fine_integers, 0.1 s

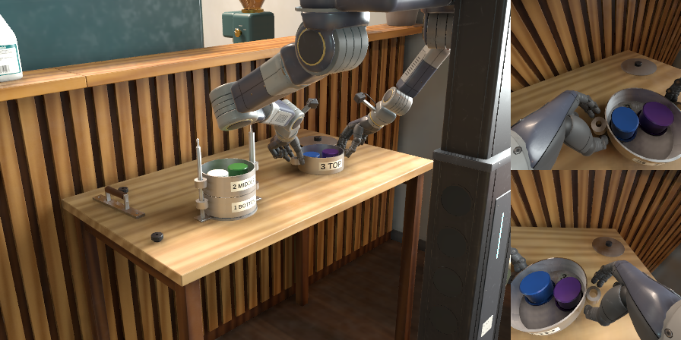R 468 -346 44, 23 41 -88, 87 -50 0, 44, tips 15 18 124, 24 76 126, 6 76 125, -10 40 66, -22 39 60. L 530 -178 45, -8 -46 -88, -98 18 0, 44, tips 15 -17 124, 23 -77 126, 6 -76 125, -10 -40 66, -21 -39 60. Base. Camera -541 971 579, 69 -63 -34, -68 -73 -2
46815,-34600,4378,-24524,-14176,-6094,4371,1511,1766,12412,2364,7632,12564,640,7641,12512,-988,4006,6613,-2155,3904,5975,53015,-17753,4456,17569,-20984,4367,4425,1526,-1689,12419,2333,-7656,12561,581,-7572,12521,-979,-4032,6596,-2145,-3919,5989,0,0,0

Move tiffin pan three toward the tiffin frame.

46775,-34672,3844,-24541,-14182,-6091,4349,1521,1744,12413,2361,7642,12561,637,7652,12508,-990,4007,6592,-2135,3906,5909,52987,-17793,3840,17575,-20980,4371,4391,1533,-1666,12421,2330,-7661,12559,578,-7621,12527,-982,-4033,6596,-2111,-3906,5917,-10,4,0
